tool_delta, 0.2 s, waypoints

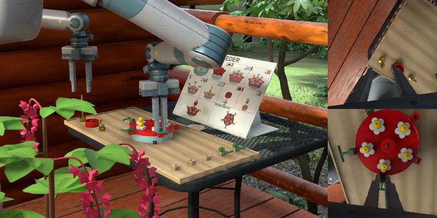R -10 492 1520, 3 100 -6, 94 0 34, 13. L -322 416 1781, 0 100 0, 98 0 -20, 49. Camera 1292, 0 27 96, 100 0 0

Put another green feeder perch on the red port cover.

R500500504500500500487 L500500500
